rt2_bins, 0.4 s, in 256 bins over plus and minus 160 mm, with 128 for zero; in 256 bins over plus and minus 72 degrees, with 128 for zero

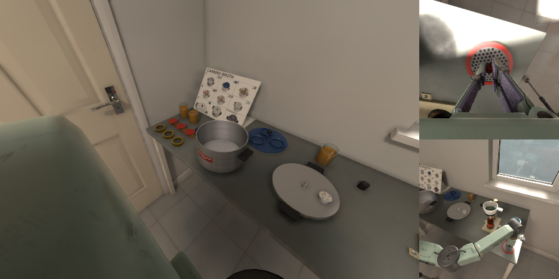R 574 -575 29, 0 0 -100, -97 -23 0, 12. Base. Camera 217 59 547, 55 53 -65, 69 -72 0

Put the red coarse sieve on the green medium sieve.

0 128 128 134 128 128 128 255 128 128 128
